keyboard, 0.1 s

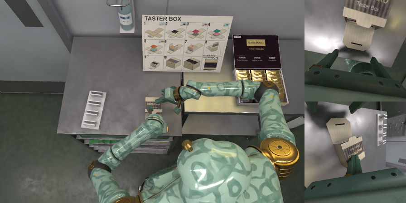R 27 1020 388, -71 70 2, -70 -71 0, 0. L 7 1059 253, 0 99 14, 100 0 -1, 98. Base. Camera 1934, 0 93 36, 100 0 0

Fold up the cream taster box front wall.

L> d3 f3 x23
